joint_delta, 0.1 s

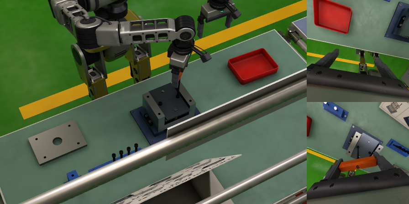R joints 111 11 -96 69 -70 96 23, 494 -25 1160, 0 -1 -100, 57 -82 0, 89. L joints 125 56 -108 117 -68 91 -128, 370 221 1134, 0 0 -100, -11 -99 0, 110. Torso joints 475. Base. Camera 1295 -699 2374, -49 35 -80, 56 83 2

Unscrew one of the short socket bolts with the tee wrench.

R514495477492521489796490
